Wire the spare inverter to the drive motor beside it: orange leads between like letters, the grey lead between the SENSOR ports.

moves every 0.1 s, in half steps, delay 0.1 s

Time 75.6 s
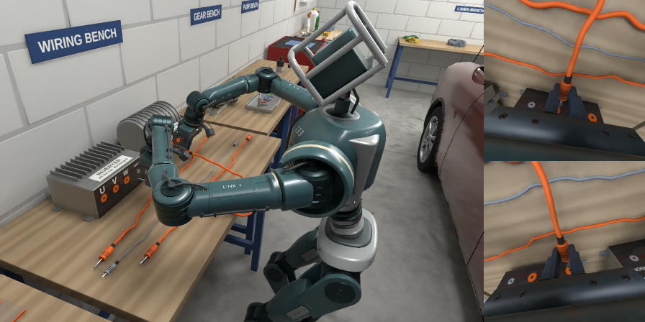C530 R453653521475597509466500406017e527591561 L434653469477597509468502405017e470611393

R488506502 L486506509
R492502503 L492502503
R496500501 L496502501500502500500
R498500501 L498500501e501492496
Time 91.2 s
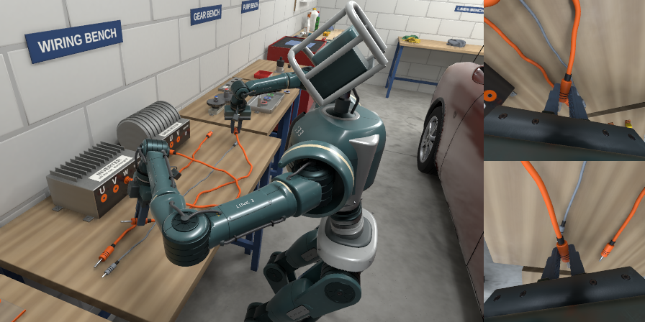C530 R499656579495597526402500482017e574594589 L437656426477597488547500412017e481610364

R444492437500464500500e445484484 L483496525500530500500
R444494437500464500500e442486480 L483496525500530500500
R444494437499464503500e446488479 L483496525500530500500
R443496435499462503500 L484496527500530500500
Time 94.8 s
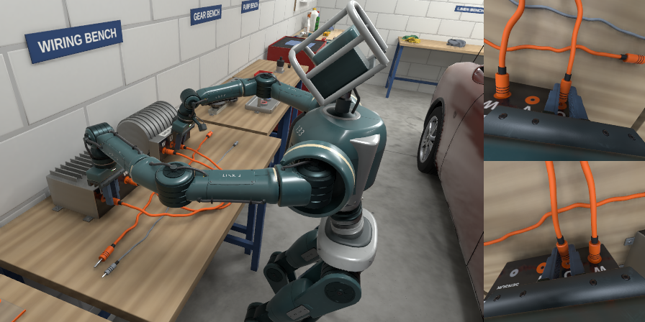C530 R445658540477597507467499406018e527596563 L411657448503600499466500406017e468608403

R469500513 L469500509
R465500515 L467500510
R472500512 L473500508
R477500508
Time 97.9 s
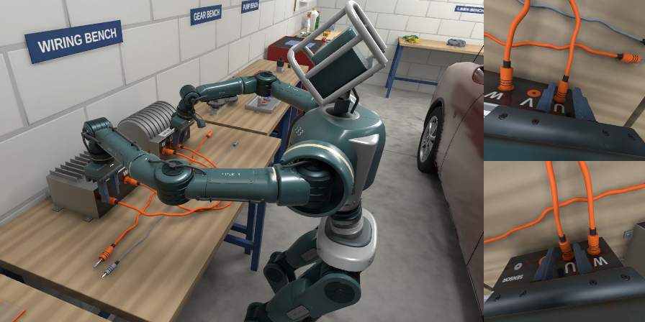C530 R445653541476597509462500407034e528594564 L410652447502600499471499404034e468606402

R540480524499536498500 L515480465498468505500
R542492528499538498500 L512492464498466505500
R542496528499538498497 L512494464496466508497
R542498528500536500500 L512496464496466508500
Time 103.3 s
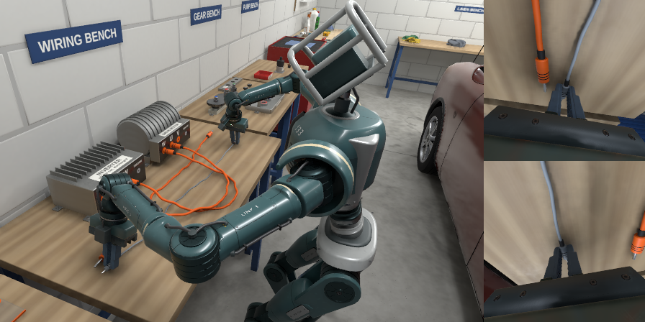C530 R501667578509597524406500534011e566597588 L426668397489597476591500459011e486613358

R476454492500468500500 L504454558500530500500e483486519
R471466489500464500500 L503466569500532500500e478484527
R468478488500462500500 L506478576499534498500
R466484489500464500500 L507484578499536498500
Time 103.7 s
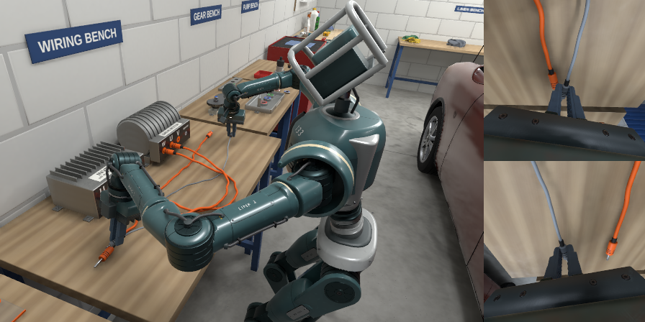C530 R496658577503597526401500511011e565593587 L427659410484596479580500440011e482610361

R466488487500464500500 L508488580500536500500
R466490487500462500500 L508490580502536499500
R467492486501462502500 L508492580502534499500
R467492486501462502500 L506492583500534500500
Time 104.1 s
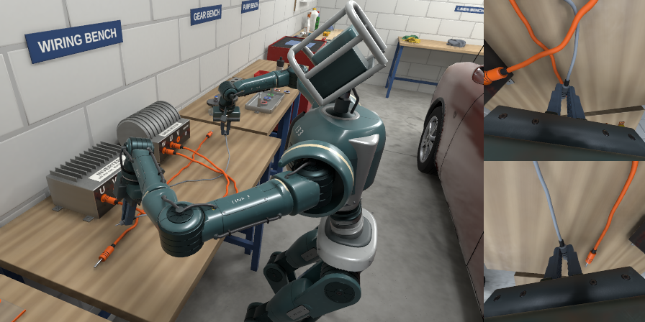C530 R489656574496597525401500483011e561592586 L429656427480597484561500421011e477610370

R467494486500464500500 L507494585500536500500
R466496487500464500500 L508496582500536500500e481496547
R465498485500464500500 L508498582502534499500e483494547
R467498486501464502500 L508498582502534499500
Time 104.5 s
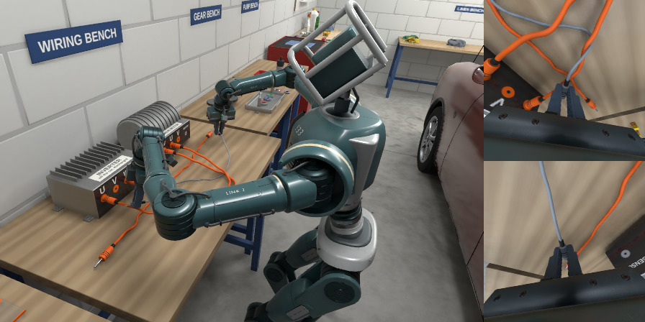C530 R481654571489597523410500457011e558591584 L430655444476597490538499407011e473610380

R467496486500462500500 L508496582500534500500
R466496487500462500500 L508494580501534502500
R466498487500464500500 L506496581503536501500
R465498485500464500500 L506498581502536499500
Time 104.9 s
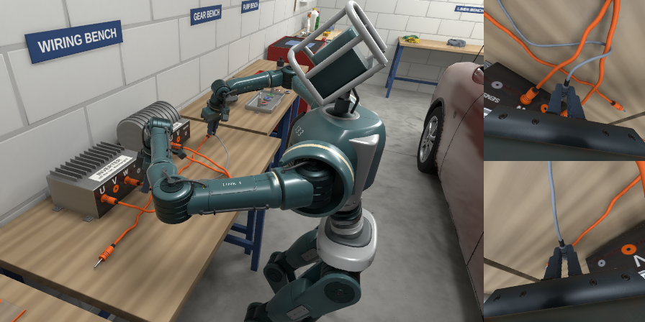C530 R474654568483597519425500433011e555592583 L432654462474597497513500401011e470609392

R466496487500464500500 L504498577500534500500
R468498488501466502500 L503498573500532500500
R469500492501468502500 L502500565500530500500e498492547
R472500493500470500500 L499500558500526500500
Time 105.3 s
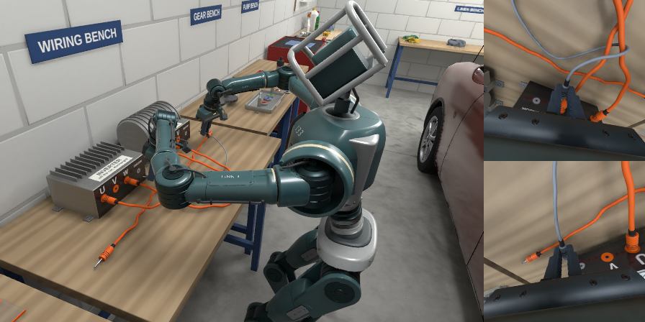C530 R467653565478596514445500416011e551593581 L433654478475597503488500401011e468609404

R470502494500472500500 L495502551500526500500
R471504497500474500500 L490504542501524502500
R477504500500482500500 L486506526503518501500
R484504504500490500500 L487506511502510499500
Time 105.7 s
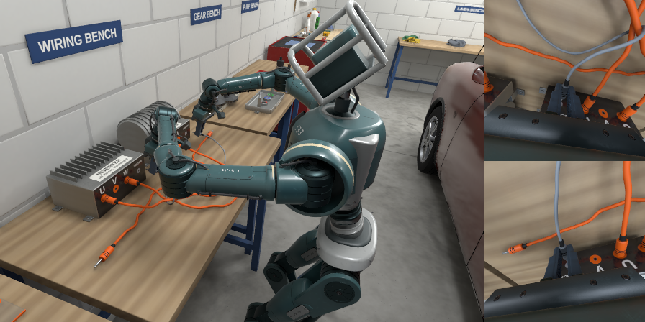C530 R461654564476597509463500407011e547594579 L432654488475596508469500405011e469608413

R491502503 L492502503500504500500
R496502501500498500500 L496500501
L498500501
hold
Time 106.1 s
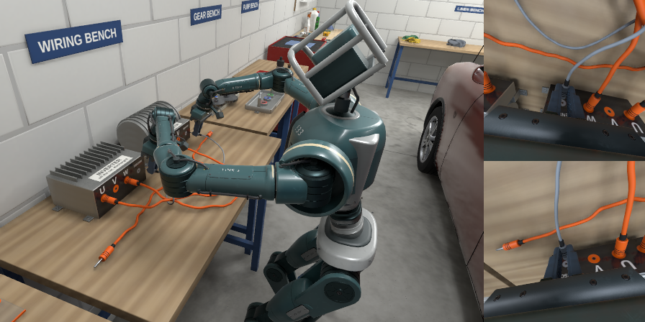C530 R459654565475597509466500406011e545594579 L430655489475597509466500406011e469609414

hold
R496506506 L496506499500502500500
R491512512500498500500 L490512497
R488516513 L486514497
R485514512 L482510498500502500500
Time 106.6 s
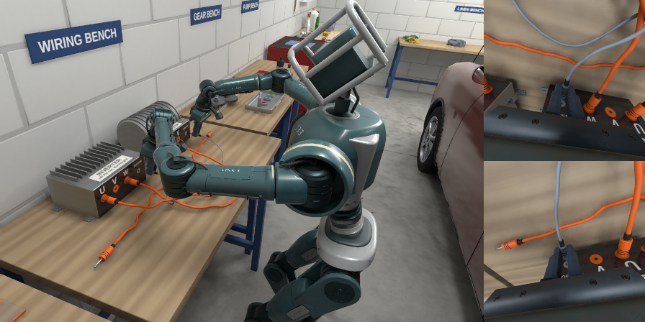C530 R458656566476597508467500406011e545595578 L429657489475597509466500406011e469609414

R484506510 L484506502
R486502507 L487502505
R487500505 L487500505
R489500504 L487498505
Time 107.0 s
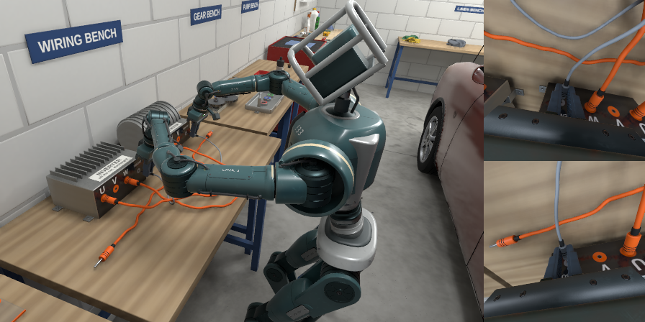C530 R455658568475597508467500406011e542597577 L426658489476597509465500406011e469610415

R491500503 L491498503
R491502503 L493500505
hold
hold
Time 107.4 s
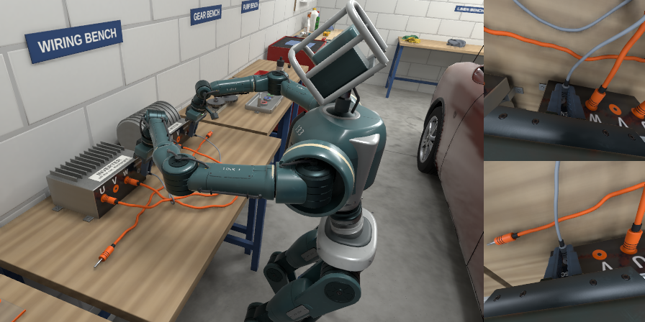C530 R453657568476597508467500406011e541597576 L424658490476597509465499406011e469610417

hold
hold
R489502504 L487500507
R479502507 L479500507
R476502509 L476500509
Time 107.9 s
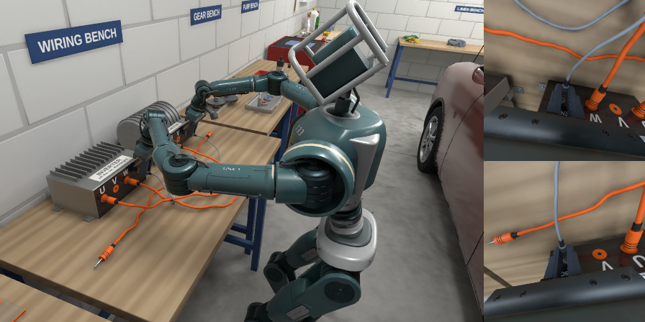C530 R453657569476597508467500406011e540597575 L424658490476597508465499406011e469610418

R472502510 L474500511
R474502511 L476500511
R480502509502500506500
hold
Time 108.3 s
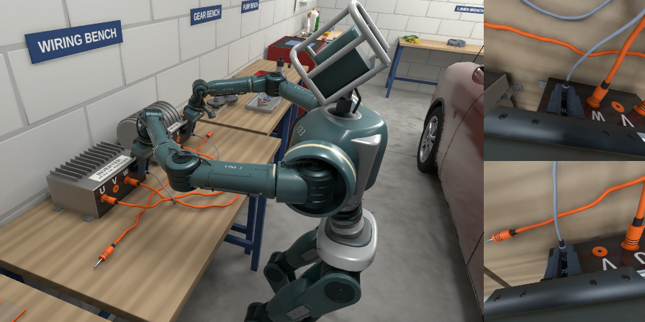C530 R451657569478597508467500406011e537598573 L422658490477597508465499406011e470610421

hold
R492502503 L492500503
R504502499 L504500499
R506502498 L506500500
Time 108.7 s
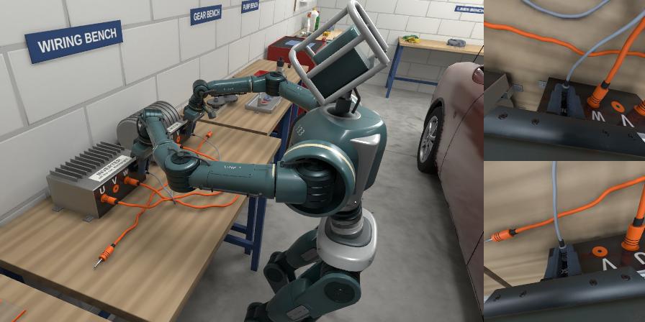C530 R451657569476597508467500406011e538598574 L422658490476597508465499406011e470610420

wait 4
L502498499500500500500
hold
hold
hold
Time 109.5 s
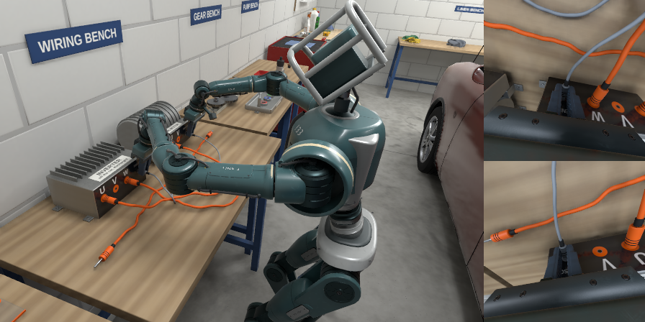C530 R451657569474596509467500406011e540597575 L422658490475596509465500406011e469610418

L502498499
hold
hold
hold
R506500498499500498517 L502498499500500500517
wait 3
R500498500 L500500500
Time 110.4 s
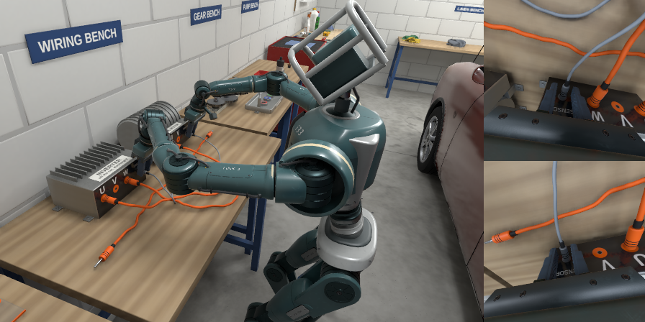C530 R452657569475596508467500406028e540597575 L422657490475596509465500406028e469610418

R504486501 L506488498499498498500
R508474499500504500500 L511474494499494498500
R513460502500514500500 L513458483500484500500
R518456504500522500500 L512456468500476500500
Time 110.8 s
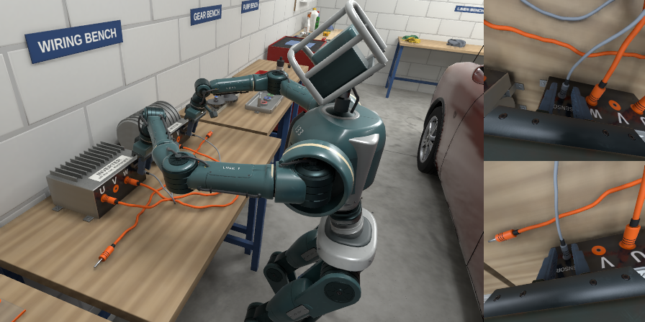C530 R453655569475596509466500406028e541596576 L423655490476597508467500406028e469609418

R517464511500530500500 L507464453500468500500
R516480515499534498500 L502480446500464500500
R514492521499534498500 L497492444500464500500
R512496521500534500500 L495496440500462500500
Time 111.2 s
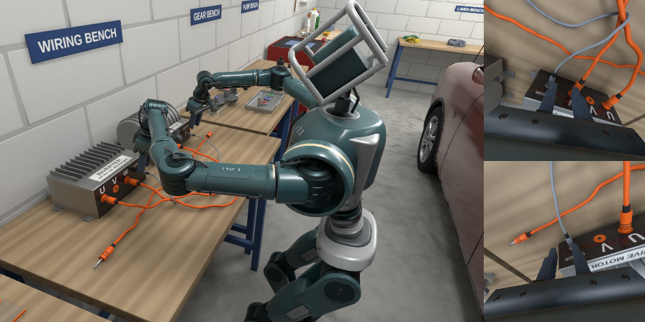C530 R456647571478597513447500415028e543592577 L425648481474596503488500401028e468606411

R512496521500534500500 L497498439500462500500
R514498521500534500503 L497500439500462500503e500496464
R512500521500534500500 L495502440499462498500e503492461
R512502521500534500500 L495500438499462498500e505498460
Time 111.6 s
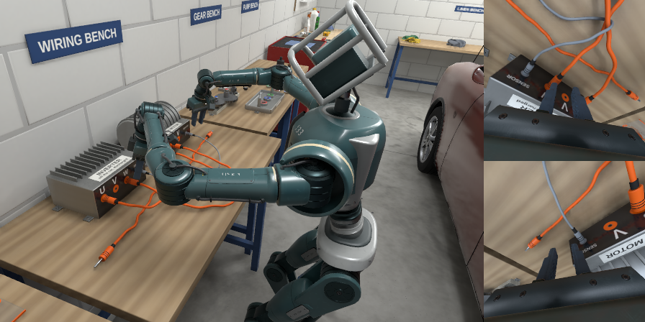C530 R459647575482597518428500431031e544591577 L424647468474596496516500401030e468606403

R512502521500534500500 L497500439500462500500
R514502521500534500500 L497502439500464500500
R514504521500534500500 L495504440500464500500
R512504521500534500500 L495504438500462500500
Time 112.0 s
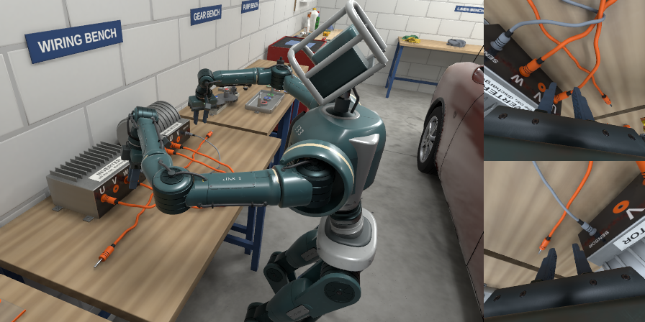C530 R462647580487597522413500451031e544591577 L423647455477597489542500409031e469606395

R512504521500534500500 L495504440500462500500
R512504521500534500503 L497504439500462500503
R512506521500534500500 L497506437500464500500
R514508521499534498500 L496508436500464500500
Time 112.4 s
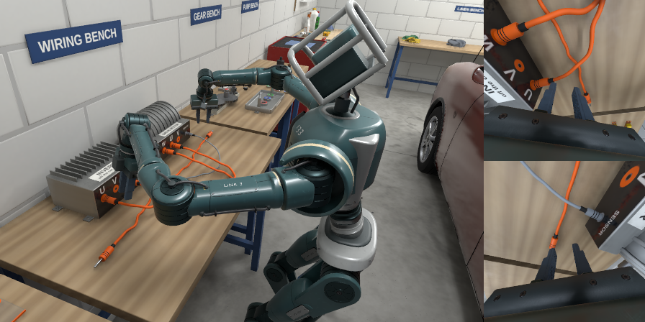C530 R465648585493597525403500475032e543591577 L422648442481597484566501425034e470608388

R514508522500534500500 L497510433500462500500e509500467
R514510522500534500500 L497512431500462500500e514498461
R515516524500532500500 L496514429500464500500
R515522524500532500500 L496522425500464500500
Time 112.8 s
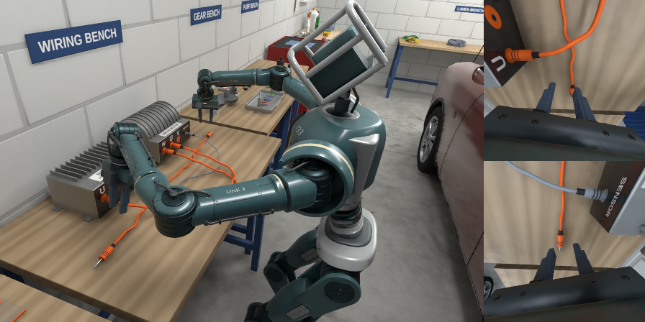C530 R468650589500597525400500501034e543592577 L421650428486597479584501446034e473608379

R516530526500530500500 L495530421500466500500
R515532524500526500500 L496534425500472500500
R511524519500518500500 L496526446500480500500
R507514513500510500500 L497516469499488498500
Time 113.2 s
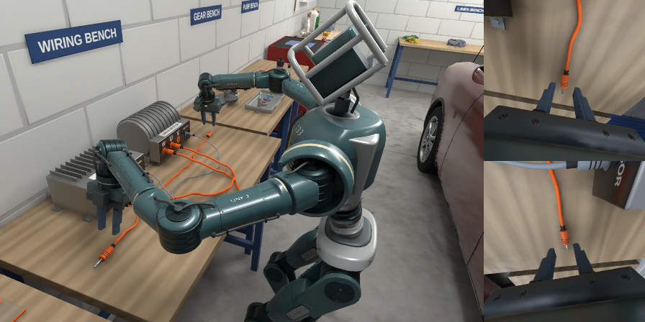C530 R471655594506597524403500522034e543595577 L420656411491597477595501468034e477611371

R502508506500504500500 L499508485
L502504493500498500500
L501502497
hold
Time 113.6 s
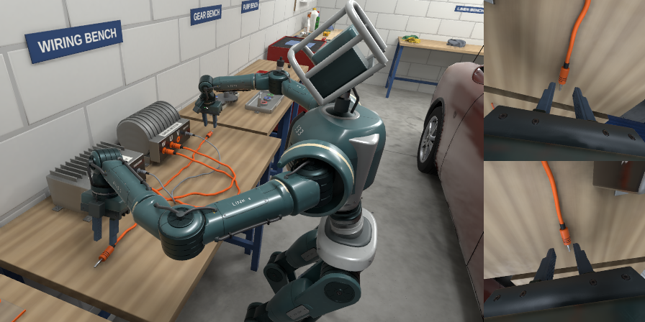C530 R472658596507597524404500527034e542597577 L420658407493597476597500474034e478612369

hold
R498510501 L496510501498500501500
R496522501502500499500 L496522499
R495536504 L494534500
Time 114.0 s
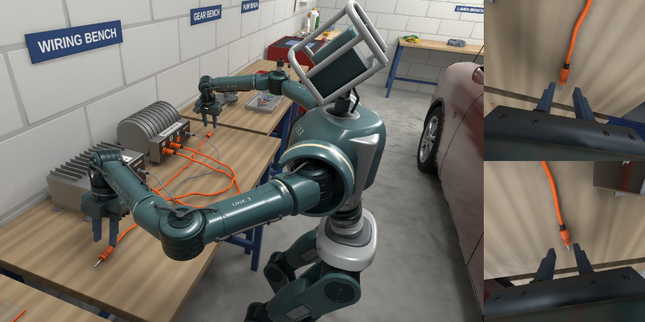C530 R471659596507597524404500527034e542597577 L420660407493597475597500474034e478612369

R492540503502498499500 L494540500
R496540501e492512494 L496540501
R500534500 L500536500
R500524500 L500526500
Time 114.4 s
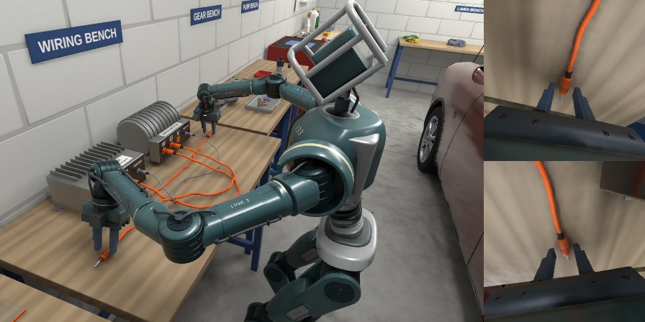C530 R470667597508596525404501526034e540600576 L418668407493597475597500474034e478615370

R500518500 L500516500
L500506500
R500502500 L501502502
hold
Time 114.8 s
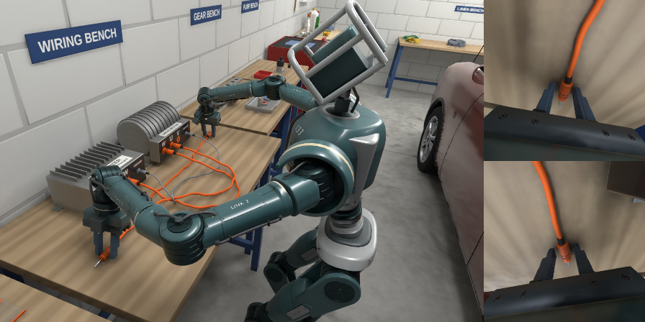C530 R470670597507596525404500526034e540602575 L419671407493597475597500474034e478616370

R500500500501500502466 L500500500500500500466
hold
R500498500500500500500
hold
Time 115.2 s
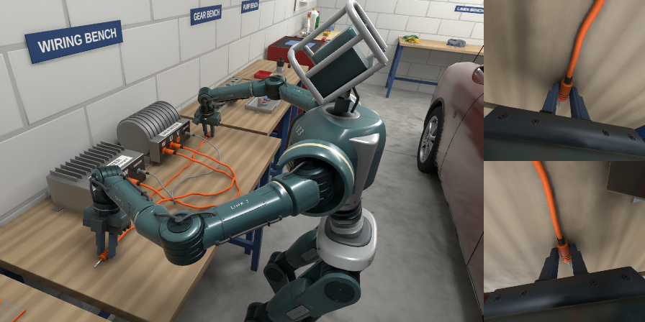C530 R470670597507596526404500527019e540602576 L419671407493597475597500474019e478616370

hold
R500500500
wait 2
R505488496500498500500 L501488502500502500500
R510474492500494500500 L499474504500506500500
R517454483498486501500 L500454511500514500500
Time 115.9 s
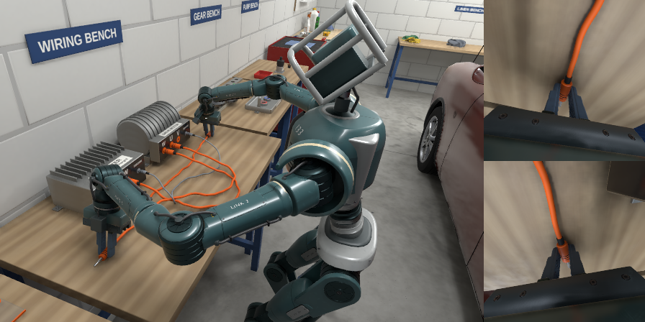C530 R471669596507596526403500525017e540601576 L419669407493597475596500473017e478616370

R520442474498478501500 L502440518500524500500e496472499
R515446465500474500500 L506446530500530500500
R506458457499468498500 L507456538499536498500
R497470456499466498500 L507472542499538498500
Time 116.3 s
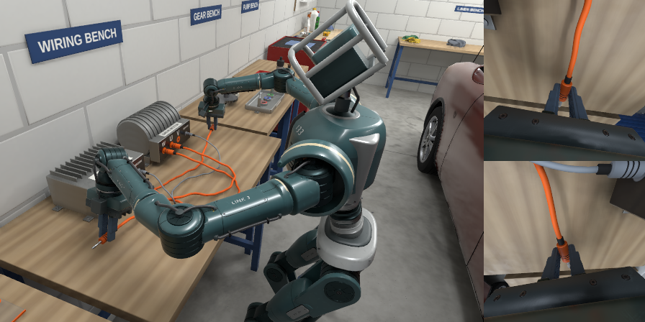C530 R474658590502596526400499509017e547595580 L420658412488597477590500456017e477611370

R493476458499466498500 L507478542500538500500
R493482458500466500500 L509482543500538500500
R493486456498466501500 L510486545500538500500
R491490457497466499500 L510488545502538499500
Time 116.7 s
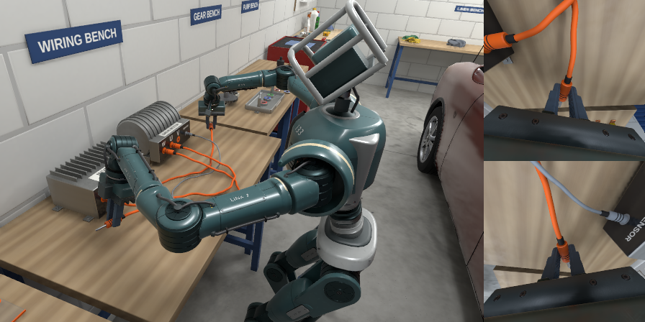C530 R473653581495596526401500483017e549592581 L421654421482596480574500432017e476610372

R488492455497466499500 L510490545502538499500
R486492456498466501500 L510492545502538499500
R488494455500466500500 L510494545500538500500e494494513
R488494455500466500500 L510492545500538500500e493492515
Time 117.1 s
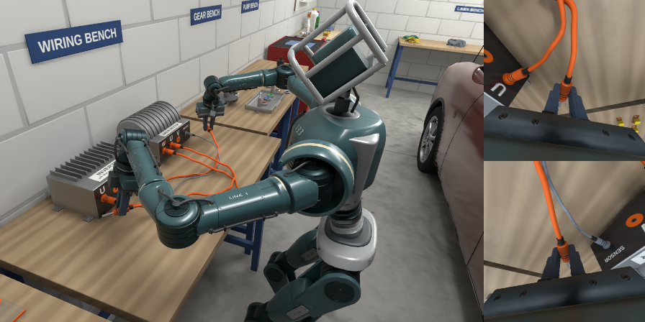C530 R471651572489597523409500459017e549591580 L423652431478597487552500414017e475610375

R486494454500466500500 L511494547500538500500e493494515
R486494456498466501500 L511496547500538500500e492496518
R489494457498468501500e491494493 L510494545502536499500
R489494457500466500500 L511494547501538497500
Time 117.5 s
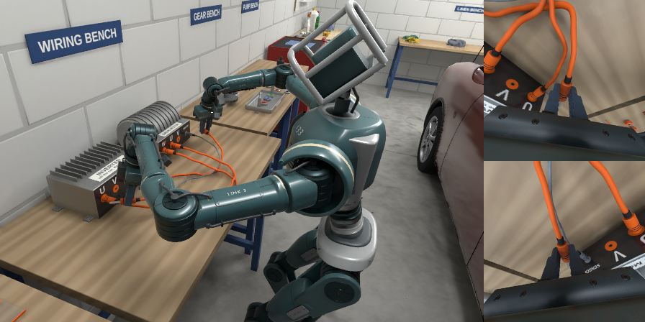C530 R468650562484597520422500437017e547591579 L426651441474596493525500403017e473608378

R486496456500466500500 L510496545500538500500
R483498459500466500500 L507498544500536500500
R484502461500466500500 L505500545500538500500
R481504464498466501500 L501504544500538500500
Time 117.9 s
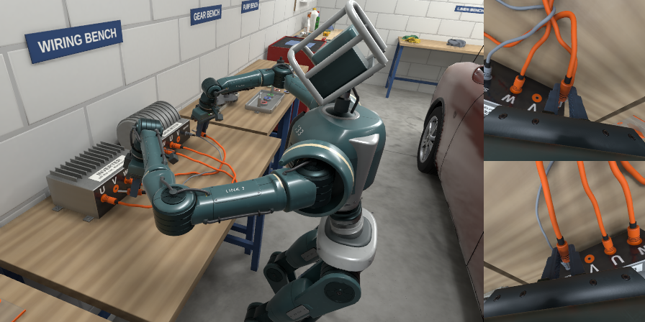C530 R465649553479597516441500419017e545590577 L428650450474596500498500400017e472608382

R478510468498468501500 L498510541501536497500
R474518480500472500500 L489518534501532497500
R473524490500478500500 L482524526500526500500
R480520499500486500500 L484522514501516502500
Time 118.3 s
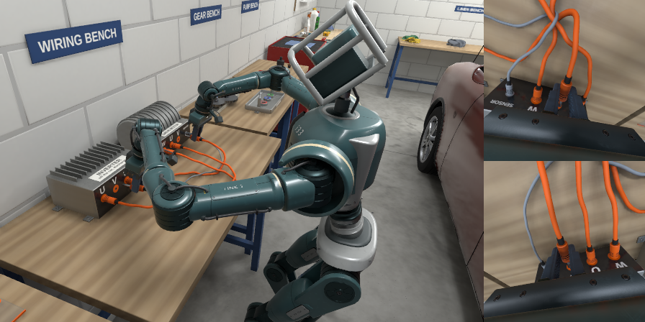C530 R460652548476597510461500408017e541592575 L426653458475597507472500404017e471609386

R488512502500492500500 L490512508500508500500
R494504502 L494506502
R496502501
hold
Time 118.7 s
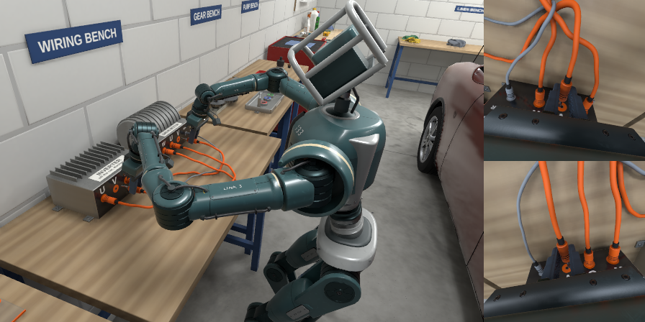C530 R457654548476597508466500406017e539594574 L424655460475597508467500406017e470611389

L500500500
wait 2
R500508506 L495506498
R498514511 L490514495500502500500
R490516514501500502500 L485514495
